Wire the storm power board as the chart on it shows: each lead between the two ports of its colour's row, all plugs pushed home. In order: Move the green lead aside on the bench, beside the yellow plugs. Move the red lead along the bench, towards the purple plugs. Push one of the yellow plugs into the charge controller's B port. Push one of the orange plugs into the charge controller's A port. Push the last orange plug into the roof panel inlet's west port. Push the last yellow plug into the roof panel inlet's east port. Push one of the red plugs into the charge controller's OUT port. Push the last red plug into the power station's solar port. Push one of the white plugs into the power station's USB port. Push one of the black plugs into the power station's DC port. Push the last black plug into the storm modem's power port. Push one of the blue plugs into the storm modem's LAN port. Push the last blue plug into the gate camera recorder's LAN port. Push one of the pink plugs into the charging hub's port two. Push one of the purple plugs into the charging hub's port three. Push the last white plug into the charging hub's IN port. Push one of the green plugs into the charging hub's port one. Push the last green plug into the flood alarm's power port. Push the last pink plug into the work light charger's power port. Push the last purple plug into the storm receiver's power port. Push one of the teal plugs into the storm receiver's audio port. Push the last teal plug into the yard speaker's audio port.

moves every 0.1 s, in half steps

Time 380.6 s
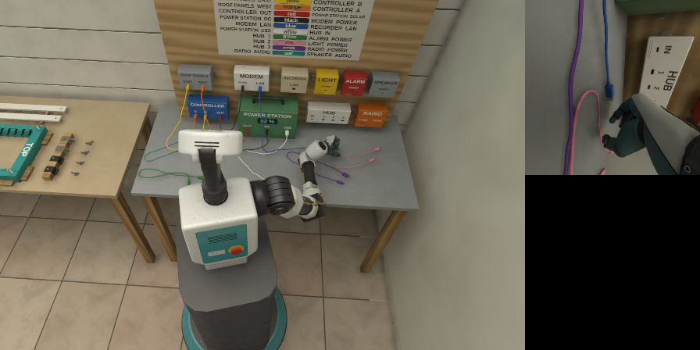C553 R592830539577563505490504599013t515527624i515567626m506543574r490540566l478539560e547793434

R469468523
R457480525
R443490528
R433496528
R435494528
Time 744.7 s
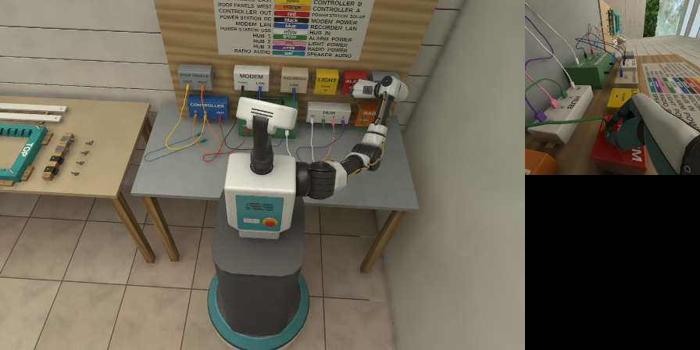C553 R604766569490566574401487497000t514537625i517557627m506545563r490543556l478542551e598759470

hold
Rt503522492i503477491
Rt500504499i500496499
Rt500498500i499502500
Rt500496500i499503500
R498496499t500493500i499507499m500500502r500499501l500499501
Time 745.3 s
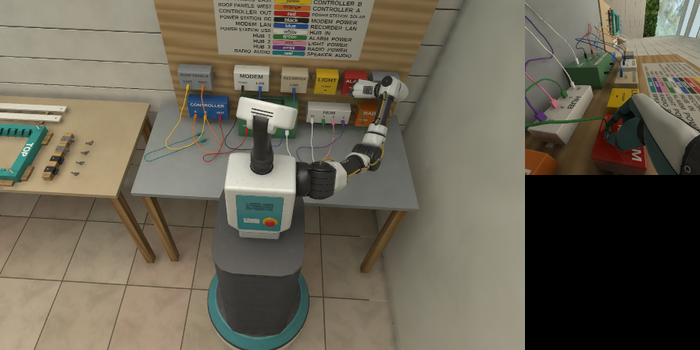C553 R604766569490566574401487497003t514534625i516560627m506545563r490543556l478542551e598759470

Rt501489499i499510498m500499505r500498504l500500503
Rt501494499i499507498m500499504r500499504l500499504
Ri499502499m500499507r500499507l501497504
Rt500501500l501498504
Rm500500505r500499505
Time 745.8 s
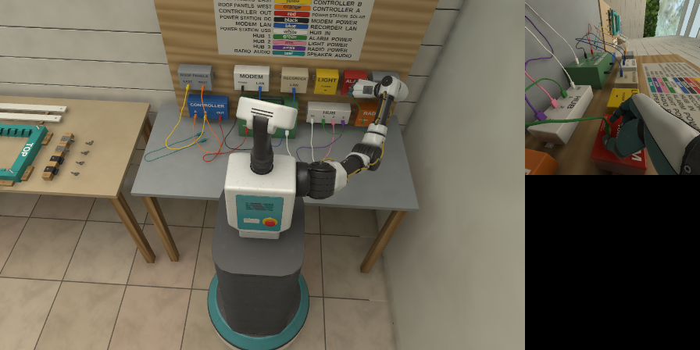C553 R604766569490566574401487497014t515526624i515568625m507543571r490540563l478539556e598759470

R497492490i500499500r500500502l500500503
R497484476502502499500i500499500m500500502
R501470456r500500501
R505458427499504498500l501500501
R522456414495512497500
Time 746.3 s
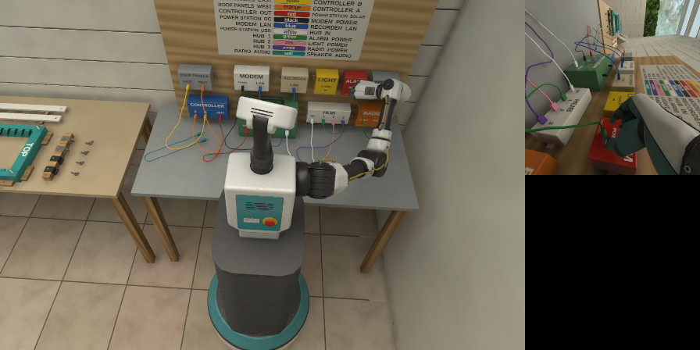C553 R604762563491566575401488498013t515527624i515567625m507543574r490540566l478539559e604761461

R552474419488526495500
R584500439484540495500
R598524459481550493500
R594540471481554493500
R578554474482556495500
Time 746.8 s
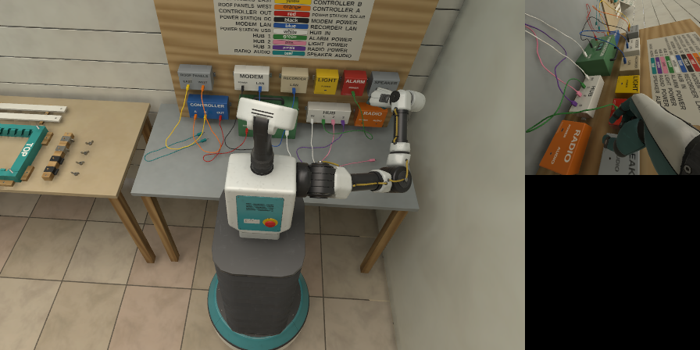C553 R625763546519575563406495534013t515527624i515567625m507543574r490540566l479539560e617756441

R557566474482558497500
R533578471483558499500
R515588466486560502500
R502596460489560504500
R494600454494560506500
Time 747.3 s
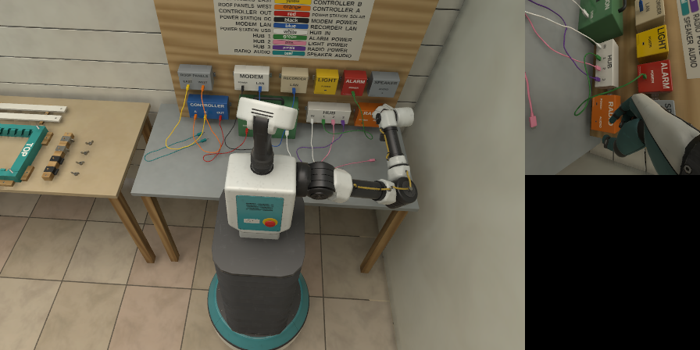C553 R635784538544583535435503576013t515527624i515567625m507543574r490540566l479539560e619759427

R489604445496558507500
R488602441500558508500
R489602438505556509500
R492594452507548508500
R498574486506530505500
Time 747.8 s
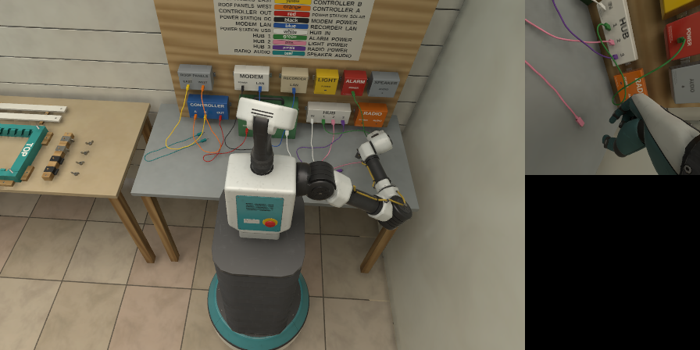C553 R633810523549586513477498597013t515527624i515567625m507543574r490540566l479539560e613770414

R500556521502516501500
R498540540
R493530538
R494514521
R495502506500498500500
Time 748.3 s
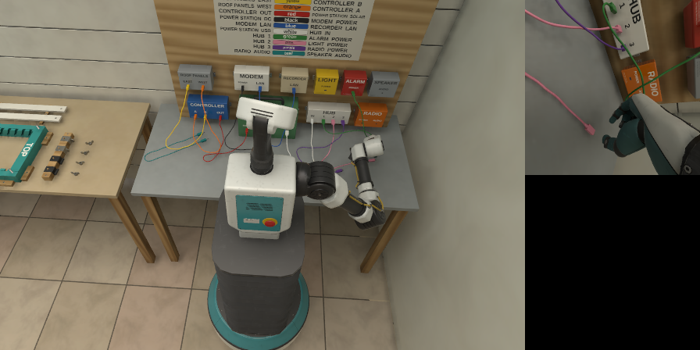C553 R633821530549587511483497599013t515527624i515567625m507543574r490540566l479539560e599787423

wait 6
R498496501
hold
hold
R498496501
hold
hold
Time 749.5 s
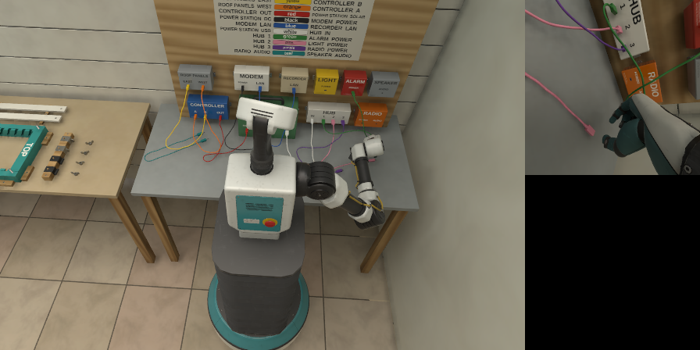C553 R633821530549587511483497598013t515527624i515567625m507543574r490540566l479539560e599787423

R497504497501502491500
R496510495503502482500
R496516493504504478500
R498516492504504478500
R496520495502502479500
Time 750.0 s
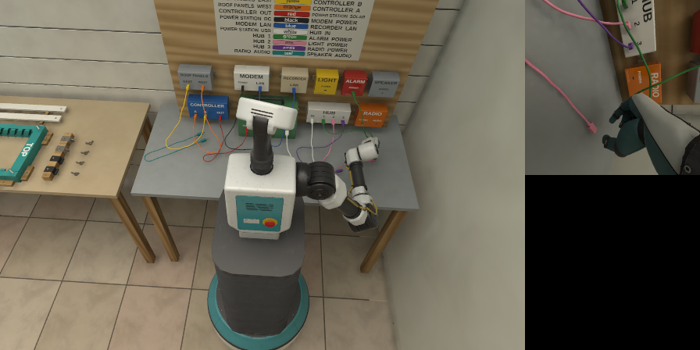C553 R633823529558581512484497599013t515527624i515567625m507543574r490540566l479539560e594792422

R497522497502500479500
R496520499504500478500
R496522499504502478500
R496526499504500478500
R496530499504500480500
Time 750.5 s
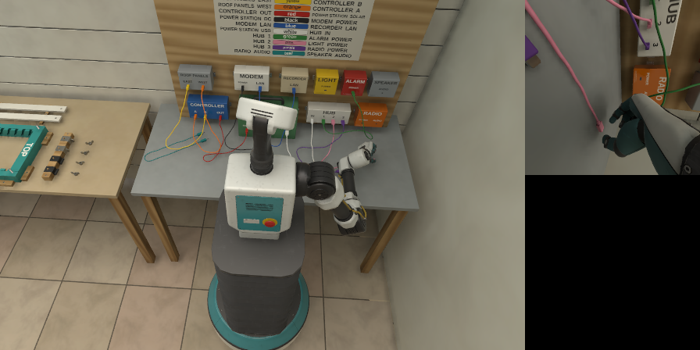C553 R633830528573567513485498599013t515527624i515567625m507543574r490540566l479539560e584798422

R496528499502500487500
R496522499
R498508501
hold
Rt502500500
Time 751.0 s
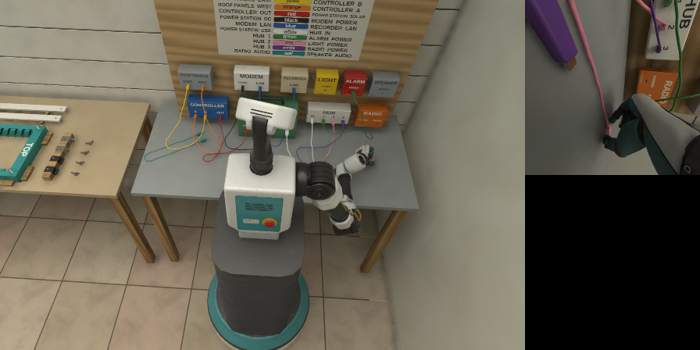C553 R633834528577562514484497599013t513527624i515567625m507543574r490540566l479539560e581800422

Rt502505500i500495500
hold
Ri501494500
Rt502505500i501493500
R499502498i501493500
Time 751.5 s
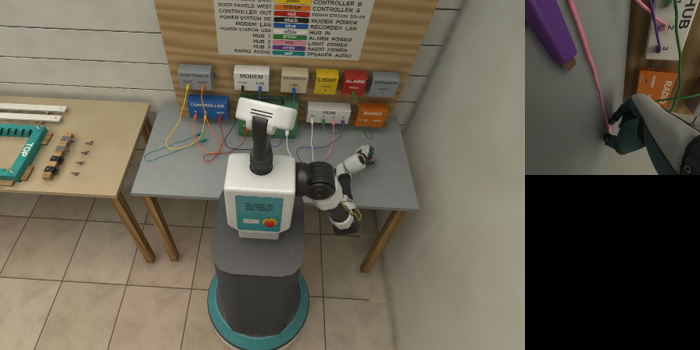C553 R633834529577562514484497599007t514531624i515563626m507543574r490540566l479539560e581800422

Rt501504500i501492499
Rt501504500i501491499
Rt501505500i501491499
Rt501503499i501493498
Rt502509497i502487495m500500498r500500498l500500498
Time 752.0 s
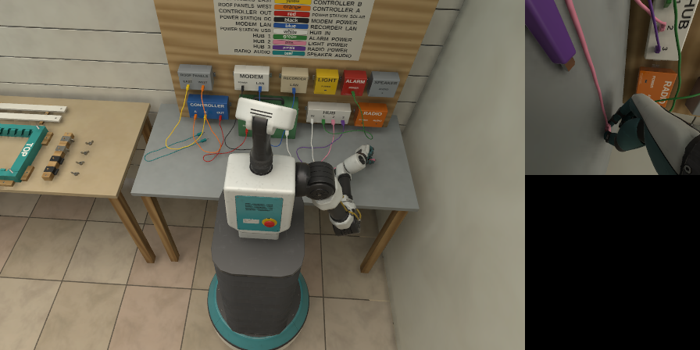C553 R633834529577562514484497599002t514534625i515559627m507543574r490540566l479539560e581800422

Rt502515494i503482492m500500497r500500497l500500497
Rt503517494i504480492m500500497l501500497
Rt502517494m500500497r500500497l501501497
Ri504480492m500500497r500500497
Rm500500497l500500498
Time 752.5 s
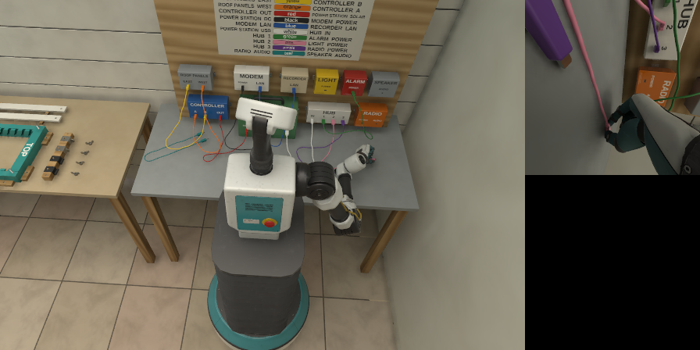C553 R633833529577562515484497599000t514536624i519558626m507543569r490540562l479540555e581799422

Rt503516495m500500497r500500497l500500498
hold
Rt505515495m500500497r500501497l500501498
R496508495
R496500495
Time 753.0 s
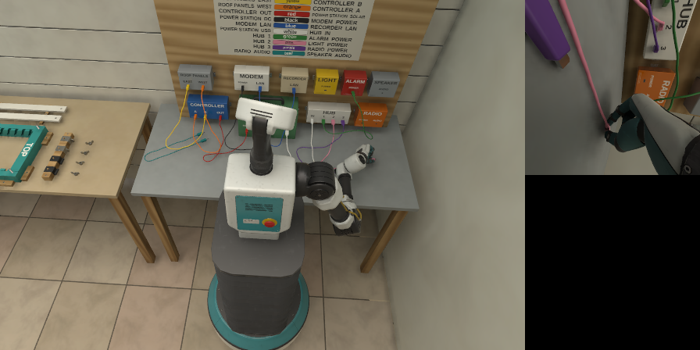C553 R633833529578561515484497599000t513536624i520558626m507543565r490541558l479540553e581799422

R499492496t505516495i499480492m500501498r500501498l500501498
R503482497
R509472501t506514495i500483493
R513464502t505510497i502489497m500501499r499501499
R518464503t502509497i501492497
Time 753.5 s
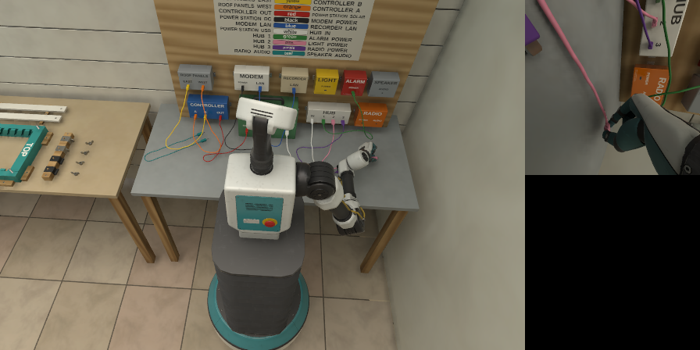C553 R635828529577563514484498599001t518534625i516558626m507545563r490542556l478541551e584798422

R511474503
R504486501t499509497i501491497m500500501r500501500
Rl500500501
hold
hold
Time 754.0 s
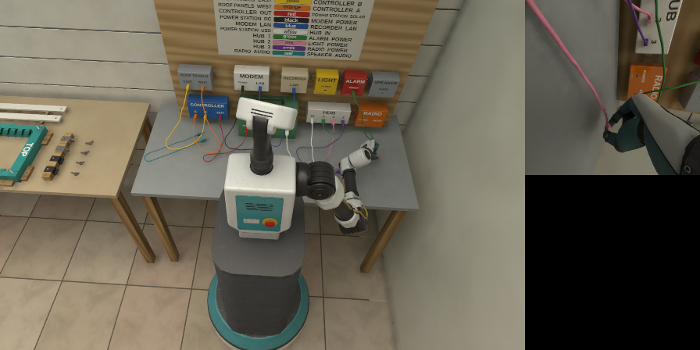C553 R637826529577563514485498599001t517535624i516558626m507545564r490543556l478542551e586797422

R481482487496494499500
R463466474491486499500
R444446467487476498500
R433434466482472497500t500509497i502488496
R423422474480466498500t500511496i503486495m500500499l501500500
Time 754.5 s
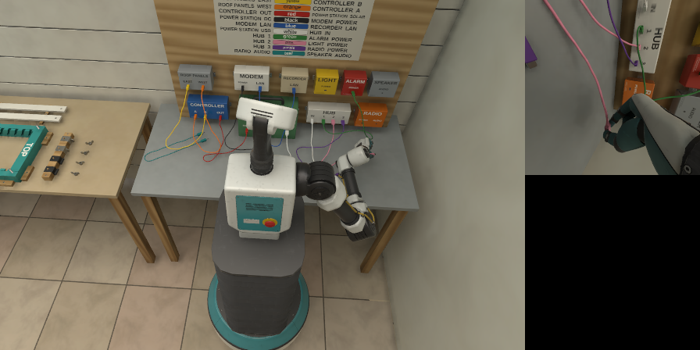C553 R625815523575563520468508595001t516535624i516558626m507545564r490543556l478542552e591793414

R418416484480462498500t500513496i503484495
R417412494482458497500t500515495i502483494l500500499
R416410501482456497500t501517494i502482493
R418410506483454499500t502518494i503481493
R418412513485452498500
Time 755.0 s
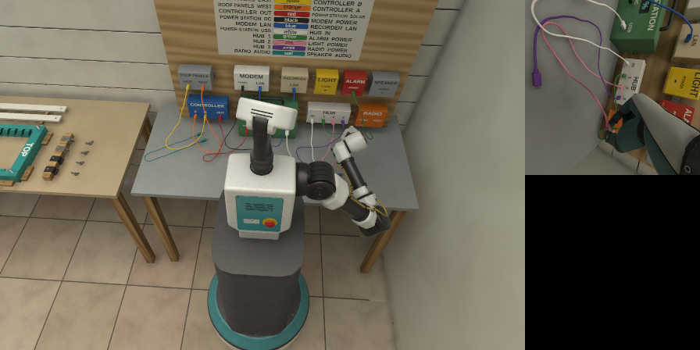C553 R605794523566565537437521575001t515535624i516557626m507545563r490543556l478542551e602784415

R417414523490448501500t502518494
R418420534493446504500
R421424543498444507500
R422428551501442510500
R428434560504440513500
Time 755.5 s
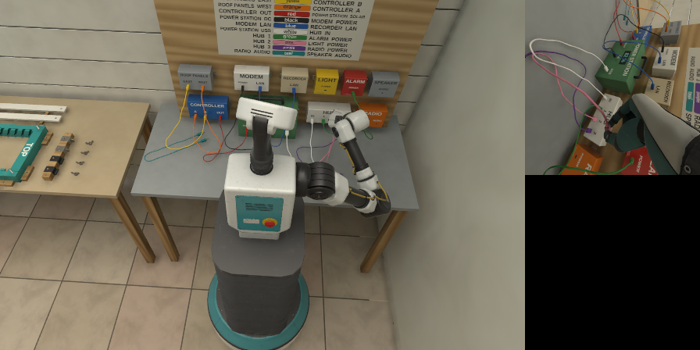C553 R585776533540569561409520536001t515535624i516557626m507545563r490543556l478542551e604780432

R437440567507440517500
R449448580510444520500
R459458590511450522500
R473472594510462520500
R482482591509474514500
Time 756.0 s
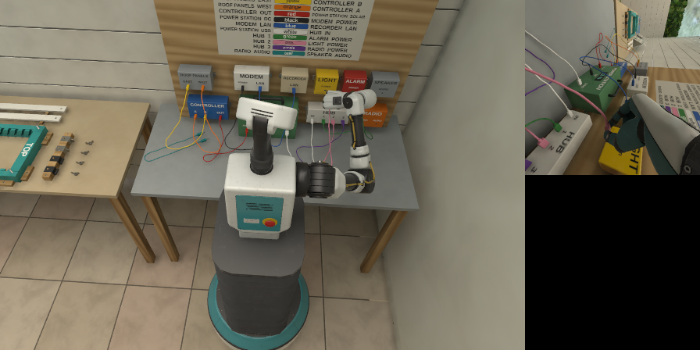C553 R573766554500566575400504497001t515535624i516557626m507545563r490543556l478542551e594778456

R488490577505488509500t501515495i503483493
R490492557503494503500t501517494i503481492
R493494531
Rt501515495i503484494
Rt501509497i502489496r500500499
